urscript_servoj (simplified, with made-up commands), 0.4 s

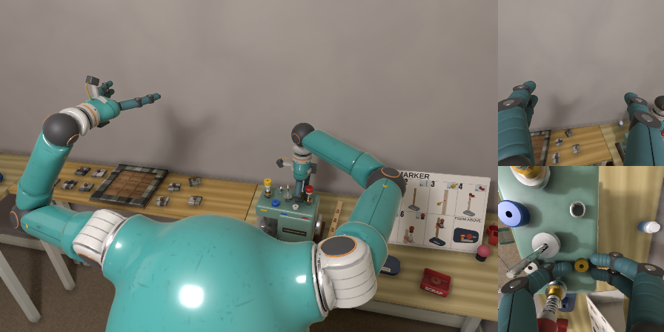R joints 95 41 -65 77 83 -93 58, 571 -101 160, 0 -1 -100, 100 -6 0, 24, tips 0 -21 129, 12 20 131, -12 20 131. L joints 37 71 52 142 -110 84 -55, 416 342 567, 98 -17 -7, -17 -99 -2, 126, tips 0 75 145, 12 -74 147, -12 -74 147. Torso joints 430. Base. Camera -401 -199 985, 78 22 -59, 24 -97 -4
right: servoj([1.6657, 0.7220, -1.1358, 1.3434, 1.4400, -1.6157, 1.0209])
right: rq_move(207)
right: set_thumb([0.000, -0.021, 0.129])
right: set_index([0.012, 0.020, 0.131])
right: set_middle([-0.012, 0.020, 0.131])
left: servoj([0.6517, 1.2393, 0.9003, 2.4789, -1.9261, 1.4650, -0.9559])
left: rq_move(0)
left: set_thumb([0.000, 0.075, 0.145])
left: set_index([0.012, -0.074, 0.147])
left: set_middle([-0.012, -0.074, 0.147])
set_torso([0.430])
set_base([0.000, 0.000, 0.0000])

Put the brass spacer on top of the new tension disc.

right: rq_move(235)
right: set_thumb([0.000, -0.014, 0.129])
right: set_index([0.012, 0.011, 0.131])
right: set_middle([-0.012, 0.012, 0.131])
